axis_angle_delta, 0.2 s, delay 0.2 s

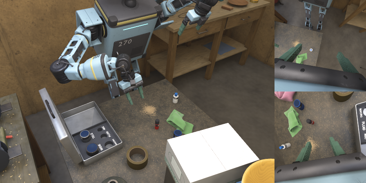R 512 -206 168, 30 16 -94, 4 -99 -15, 57. L 464 134 443, -42 -1 -91, -1 100 -1, 110. Base. Camera 1238 -627 930, -66 39 -65, 51 86 0

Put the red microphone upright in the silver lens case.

right position: 0.9 3.1 1.5; rotation: -0.66 -0.36 0.66 8.4
left position: 0.0 0.0 0.0
base: 0.0 0.0 0.0
